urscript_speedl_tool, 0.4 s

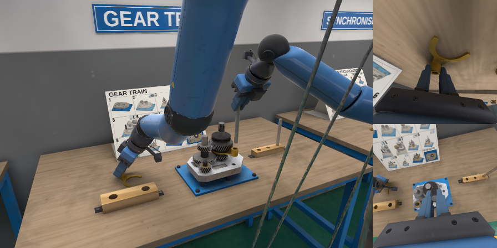R 163 220 753, -24 80 56, 92 0 39, 13. L -248 467 767, -55 83 12, -21 0 -98, 24. Base. Camera 493, 0 35 94, 100 1 0

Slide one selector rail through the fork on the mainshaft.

speedl(in_tool([-0.017, -0.008, 0.014, 0.00, 0.00, 0.00]), a=5) # right
rq_move(254) # right
speedl(in_tool([0.000, 0.000, 0.000, 0.00, 0.00, 0.00]), a=5) # left
rq_move(255) # left
set_base([0.000, 0.000, 0.000])
